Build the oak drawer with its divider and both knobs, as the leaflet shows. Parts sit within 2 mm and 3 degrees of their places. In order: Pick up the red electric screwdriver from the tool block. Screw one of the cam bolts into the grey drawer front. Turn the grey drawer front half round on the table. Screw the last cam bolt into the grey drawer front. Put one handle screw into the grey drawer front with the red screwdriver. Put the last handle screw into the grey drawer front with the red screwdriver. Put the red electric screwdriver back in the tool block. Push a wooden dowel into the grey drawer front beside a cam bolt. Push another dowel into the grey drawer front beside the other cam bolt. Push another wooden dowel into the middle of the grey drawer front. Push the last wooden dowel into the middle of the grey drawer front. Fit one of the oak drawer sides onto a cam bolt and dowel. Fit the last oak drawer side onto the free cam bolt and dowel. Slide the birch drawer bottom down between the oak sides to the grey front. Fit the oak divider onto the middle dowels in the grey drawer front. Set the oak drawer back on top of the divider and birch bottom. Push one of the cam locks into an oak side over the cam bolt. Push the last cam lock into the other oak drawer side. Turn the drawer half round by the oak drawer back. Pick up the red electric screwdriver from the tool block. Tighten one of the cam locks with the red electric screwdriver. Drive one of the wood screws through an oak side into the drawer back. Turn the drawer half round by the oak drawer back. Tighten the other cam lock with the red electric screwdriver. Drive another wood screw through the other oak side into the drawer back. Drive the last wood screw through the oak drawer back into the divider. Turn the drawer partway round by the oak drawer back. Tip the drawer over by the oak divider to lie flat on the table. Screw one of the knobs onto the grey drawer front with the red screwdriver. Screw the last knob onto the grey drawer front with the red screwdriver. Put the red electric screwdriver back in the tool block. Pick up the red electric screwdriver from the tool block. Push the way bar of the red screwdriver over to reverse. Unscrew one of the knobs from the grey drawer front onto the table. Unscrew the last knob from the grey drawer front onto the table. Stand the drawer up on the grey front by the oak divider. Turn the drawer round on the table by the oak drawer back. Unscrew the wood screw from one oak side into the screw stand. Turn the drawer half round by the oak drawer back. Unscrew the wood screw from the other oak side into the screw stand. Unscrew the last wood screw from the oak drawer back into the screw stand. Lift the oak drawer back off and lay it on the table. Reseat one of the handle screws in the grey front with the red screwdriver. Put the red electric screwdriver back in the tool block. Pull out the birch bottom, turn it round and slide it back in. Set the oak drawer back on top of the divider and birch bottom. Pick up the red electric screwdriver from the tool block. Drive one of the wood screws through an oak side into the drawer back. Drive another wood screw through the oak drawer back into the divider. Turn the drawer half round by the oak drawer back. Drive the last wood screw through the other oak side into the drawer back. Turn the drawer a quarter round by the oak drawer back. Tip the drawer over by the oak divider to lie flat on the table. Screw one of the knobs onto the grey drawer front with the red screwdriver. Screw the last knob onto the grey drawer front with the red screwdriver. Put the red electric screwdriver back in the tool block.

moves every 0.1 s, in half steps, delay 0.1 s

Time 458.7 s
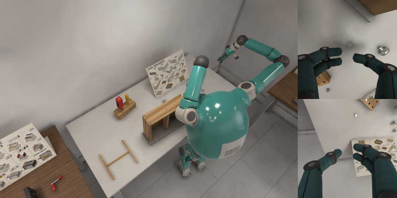C554 R643768545468593517425486435024t500479646i512521647m488520647e720728492 L574832482501600500408502540020t500519629i512482631m488482631e574701464

L500500502500492500500
L500502502500482502500
L500504500500466502500
L500506500500450500500
